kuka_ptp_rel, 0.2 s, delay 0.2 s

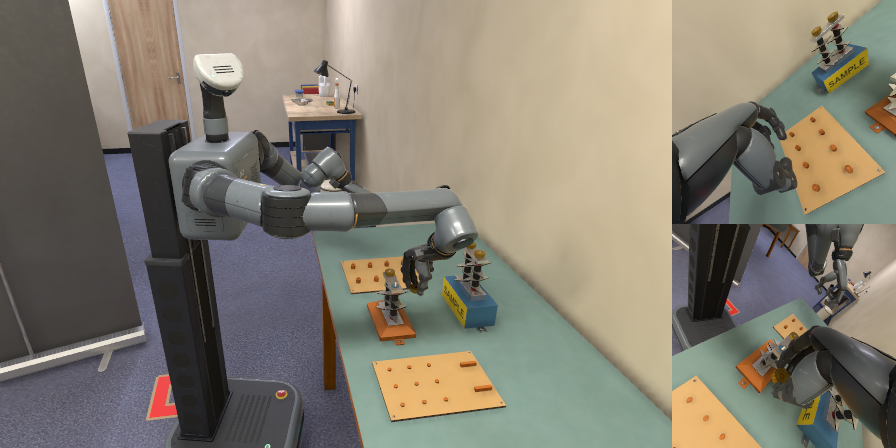R joints 80 60 -78 72 134 -86 -94, 591 -228 190, 0 1 -100, -47 88 0, 20, tips 16 28 123, 25 65 124, 6 64 125, -13 42 56. L joints 24 44 -40 144 18 -113 75, 446 136 204, 0 -1 -100, -97 -25 0, 15, tips 17 -25 108, 26 -69 109, 6 -44 75, -13 -40 67. Torso joints 667. Base. Camera 478 -1142 754, -8 91 -40, 100 9 0

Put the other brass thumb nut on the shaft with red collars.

R: PTP_REL {A1 1.69, A2 -2.61, A3 -1.62, A4 -0.49, A5 -0.22, A6 -3.60, A7 -5.02}
R: GRIP(5.4)
L: PTP_REL {A1 -0.10, A2 0.06, A3 0.03, A4 0.00, A5 -0.02, A6 0.11, A7 -0.02}
